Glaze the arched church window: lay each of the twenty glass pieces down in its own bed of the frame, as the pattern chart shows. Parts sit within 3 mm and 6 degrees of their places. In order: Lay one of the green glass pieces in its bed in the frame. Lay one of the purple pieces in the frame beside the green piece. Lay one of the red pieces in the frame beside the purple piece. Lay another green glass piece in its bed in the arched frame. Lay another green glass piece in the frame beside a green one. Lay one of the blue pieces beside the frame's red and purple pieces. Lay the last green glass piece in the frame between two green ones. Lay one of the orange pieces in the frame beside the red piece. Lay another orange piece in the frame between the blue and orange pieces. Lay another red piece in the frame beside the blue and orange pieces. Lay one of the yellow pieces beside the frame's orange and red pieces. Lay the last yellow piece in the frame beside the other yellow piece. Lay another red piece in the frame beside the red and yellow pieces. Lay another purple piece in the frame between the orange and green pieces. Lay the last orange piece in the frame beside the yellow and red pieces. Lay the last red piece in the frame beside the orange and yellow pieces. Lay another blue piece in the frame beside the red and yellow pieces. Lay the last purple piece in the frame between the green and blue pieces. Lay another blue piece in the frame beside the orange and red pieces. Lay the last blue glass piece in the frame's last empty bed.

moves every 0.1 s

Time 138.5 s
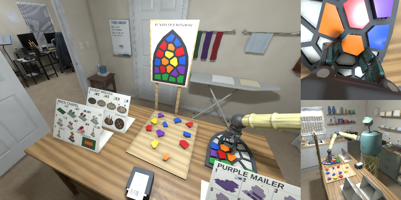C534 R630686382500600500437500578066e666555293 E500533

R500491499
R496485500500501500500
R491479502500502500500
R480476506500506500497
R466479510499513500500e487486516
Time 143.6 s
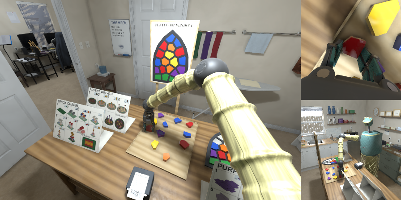C534 R495686421500600500600500495054e555546355 E500533

R500494499
R500488499
R500479500
R504473499500499500500
R519473496500493500500e524482493
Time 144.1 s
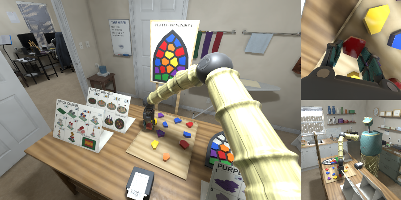C534 R496678421500600500600500495054e556539353 E500533

R535477493500486500500e539484492
R547484491499479501500e549488491
R554489490499474500500e554492489
R556495488500470500500e556497488
R556498488500468500500e556500486
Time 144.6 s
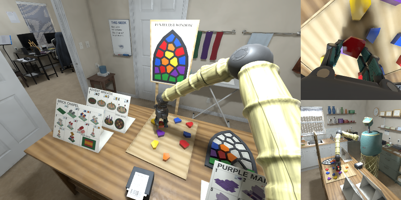C534 R521670416499600500593500537054e583533348 E500533

R556499489500466499500e555504485
R554500489500466499500e553507484
R551500490499466500500e551508482
R549499490499465500500e548509481
R549500490500465499500e546510479
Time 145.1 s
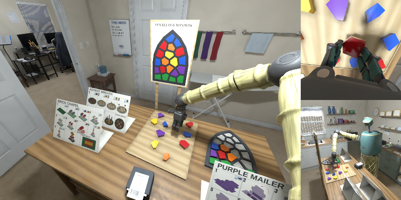C534 R551670411499600500551501586054e612537338 E500533

R549500491501466499500e544510478
R549500490500466500500e542509476
R549499490500466500500e542511474
R550500490500466500500e541514473
R553499489500465500500e539513471
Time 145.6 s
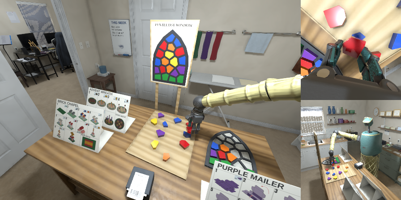C534 R579670406500600500487500599054e637543325 E500533

R555499489500466499500e538513469
R556500489500467499500
R555501489500470500500
R555503489500474500500e530514469
R550506490500480499500e525515473
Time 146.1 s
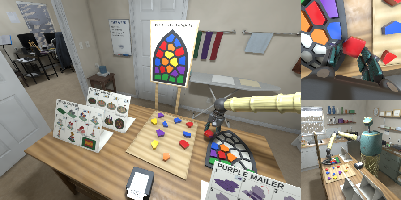C534 R610671400499600500434500575054e656550307 E500533

R543510491500486499500
R529514495
R517517497500498500500
R507516498
R501512499
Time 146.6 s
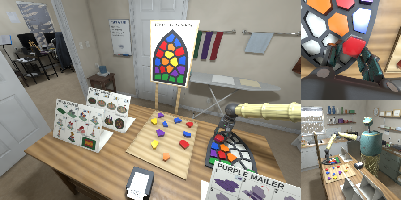C534 R625679397499600500425500566054e661556302 E500533

R499507500
R499504500
hold
R499500500
hold
hold
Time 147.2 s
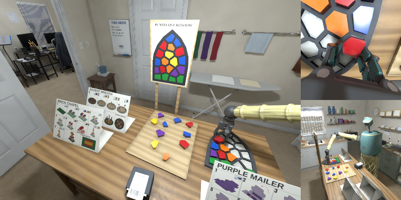C534 R625682398500600500425500566054e661557303 E500533

hold
hold
R499499499
R498499499
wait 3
R498500500
R498502500
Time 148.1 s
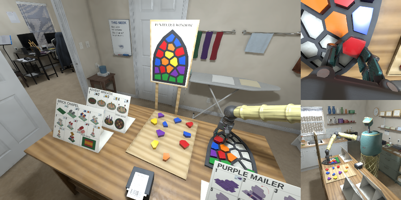C534 R625682398500600500425500566054e660557303 E500533

R498502499
R499502499
R499503500
R499504500
R500505500e501504500
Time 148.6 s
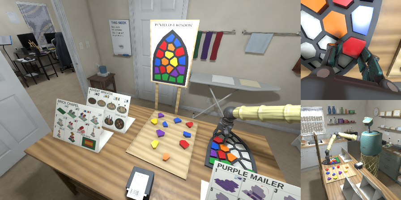C534 R624684398499600500425500566054e660558304 E500533

R500507499e501504500
R500508499e500503501
Re500503501
hold
hold
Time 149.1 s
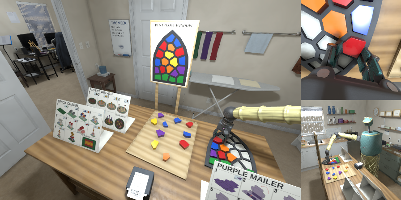C534 R625684398499600500425499566054e661559304 E500533

R500502499
R500497499
R500495499
R499494499
hold
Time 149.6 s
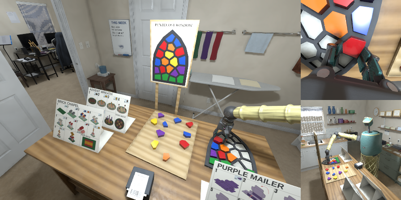C534 R624683397500600500425500566054e661558303 E500533

R499498500
hold
hold
hold
hold
R500499500
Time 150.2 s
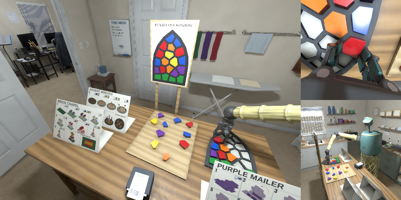C534 R625683398500600500425500566054e661558303 E500533

R501501500
R500501500
R499501500
R499502500
R499504500
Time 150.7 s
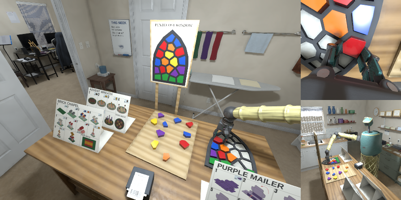C534 R625684398500600500425500566054e660558304 E500533

R500505500
R500506500
R500506499
hold
hold
R500501499500500498500
